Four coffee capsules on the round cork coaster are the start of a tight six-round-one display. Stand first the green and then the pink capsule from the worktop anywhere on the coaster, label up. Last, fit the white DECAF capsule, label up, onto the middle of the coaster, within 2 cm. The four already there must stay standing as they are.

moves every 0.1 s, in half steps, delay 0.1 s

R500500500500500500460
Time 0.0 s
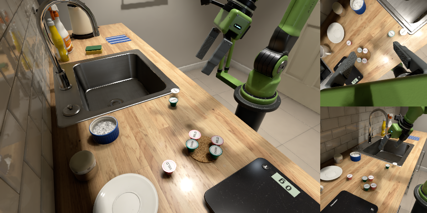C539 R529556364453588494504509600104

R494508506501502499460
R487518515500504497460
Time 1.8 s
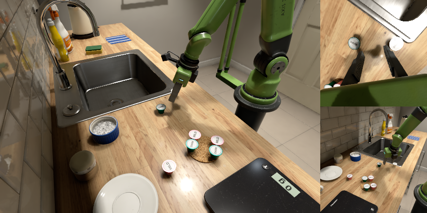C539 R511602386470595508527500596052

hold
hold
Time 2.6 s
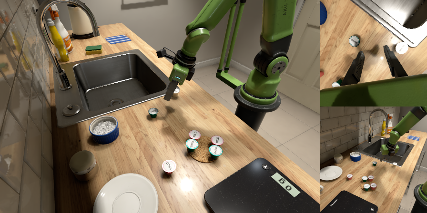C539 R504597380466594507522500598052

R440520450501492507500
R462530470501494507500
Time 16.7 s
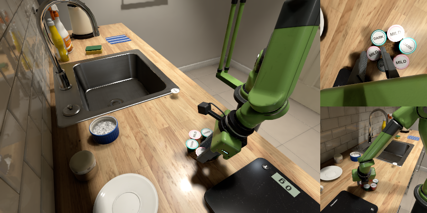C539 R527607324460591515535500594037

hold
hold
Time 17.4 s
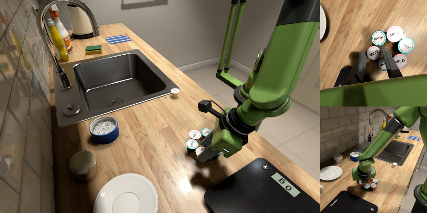C539 R527606324460591515535500594042

R489454572492514489500
R484480603492518486500
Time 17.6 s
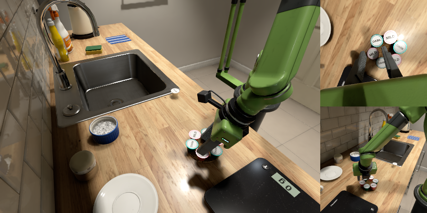C539 R527598327463592514537501593042

R482498619492518486500
R482502621490518484500
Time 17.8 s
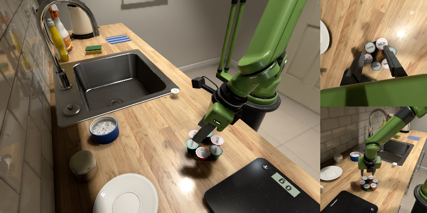C539 R525596336468594513542502591052

R483502623490518484500
R481500623490518484500
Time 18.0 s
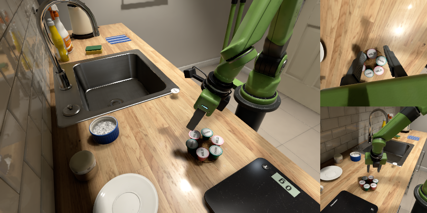C539 R523596347473596512548503588052

R481500620492518486500
R482500621492518486500
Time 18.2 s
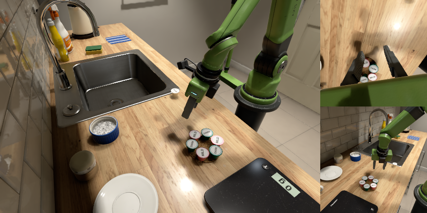C539 R522596359479597509553503585052

R481504623493518484500
R481504620493518484500
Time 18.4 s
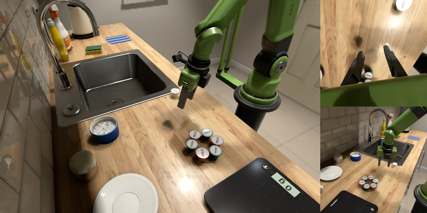C539 R520596371485599507558503581052

R481508617493518484500
R483512609492518486500
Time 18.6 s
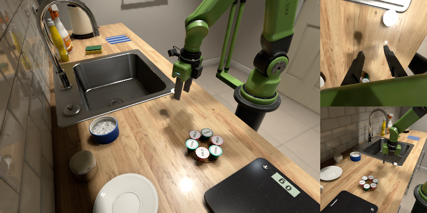C539 R518596382490599505563502578052

R486518589493516487500
R490522561496512490500
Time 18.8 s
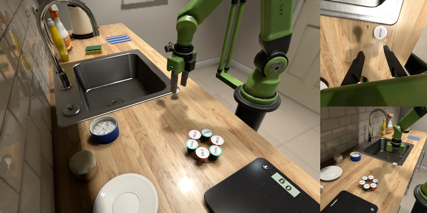C539 R516597393495600502568502574052

R494520531
R498516510500502497500
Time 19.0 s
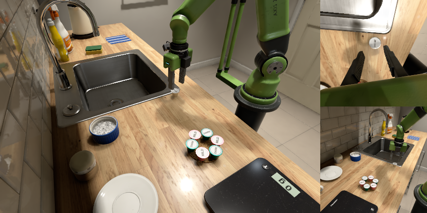C539 R515599400499600500571501571052

hold
hold
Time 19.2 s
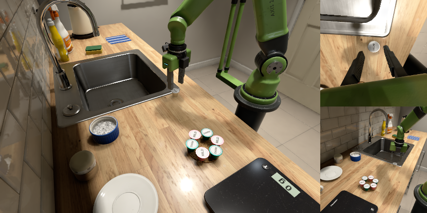C539 R515601401500600500571500570052

hold
R499500501
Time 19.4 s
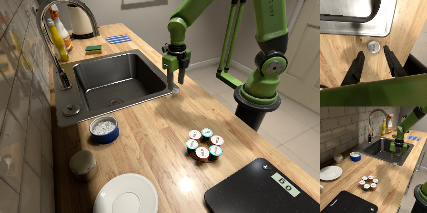C539 R515601401500600500572500570052

hold
hold
hold
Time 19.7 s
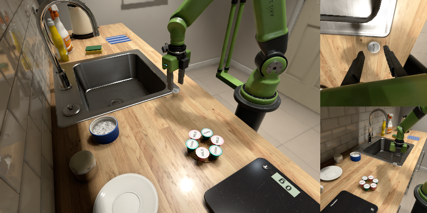C539 R515601401500600500572500570052

R500510500
R499522501
R500530503
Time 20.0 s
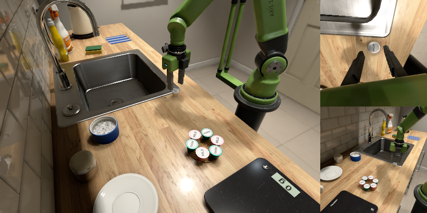C539 R515602401500600500571500570052

R500530503
R501522501
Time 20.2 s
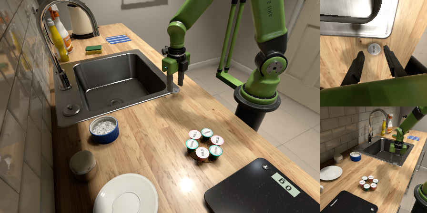C539 R515605402500600500571500570052

R500516500
hold
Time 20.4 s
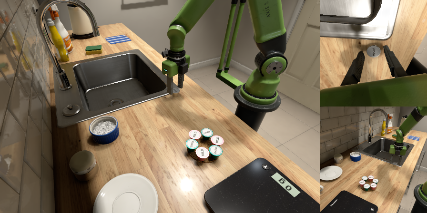C539 R515607402500600500572500570052

hold
hold
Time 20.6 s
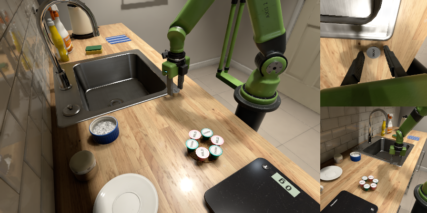C539 R515608402500600500572500570052

R500500500500500500481
hold
hold
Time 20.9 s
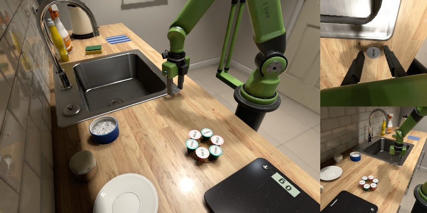C539 R515608402500600500572500570052

hold
hold
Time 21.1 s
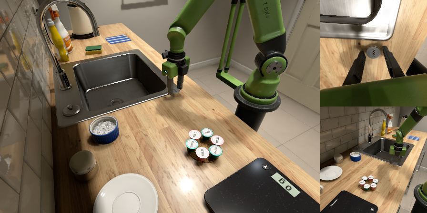C539 R515608402500600500572500570041

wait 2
R500500500500500500495
hold
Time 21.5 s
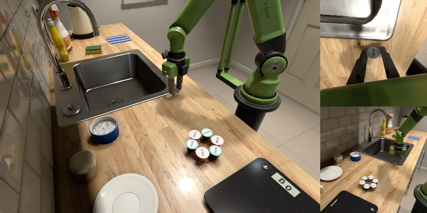C539 R515608402500600500572500570036

hold
hold
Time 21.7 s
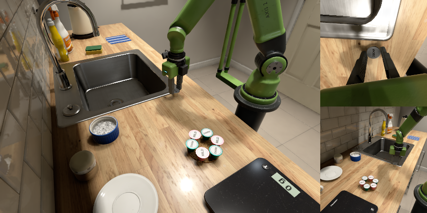C539 R515608402500600500572500570036

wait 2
R500484500
R499464499
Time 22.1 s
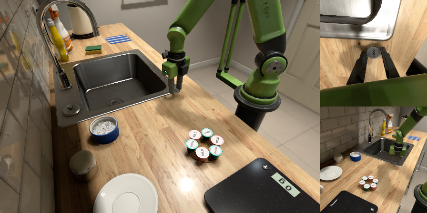C539 R515608402500600500572500570036

R500438494500496500500
R504428484500492500500
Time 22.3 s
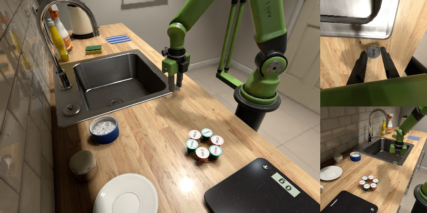C539 R515604402500600500572500570036

R513444451500486500500
R521472415500484500500
